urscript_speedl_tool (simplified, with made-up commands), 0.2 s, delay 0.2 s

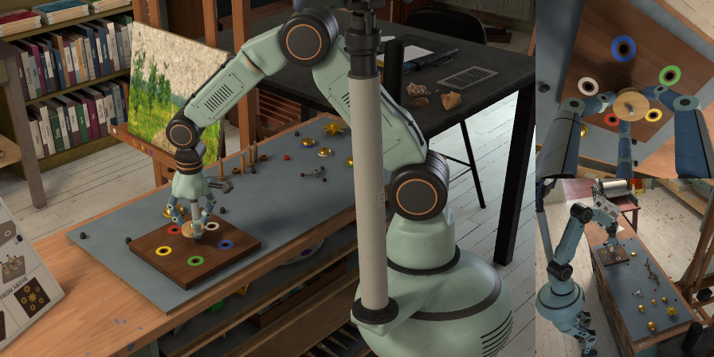R -201 898 1385, -1 100 0, -75 0 -66, 46, tips 0 -22 146, 33 18 146, -28 16 147. Base. Camera 1877, -2 49 87, 100 3 0

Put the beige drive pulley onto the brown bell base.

speedl(in_tool([-0.001, 0.001, 0.055, 0.00, 0.00, 0.00]), a=5)
rq_move(200)
set_thumb([0.000, 0.000, 0.000])
set_index([0.000, 0.000, 0.000])
set_middle([0.000, 0.000, 0.000])
set_base([0.000, 0.000, 0.00])
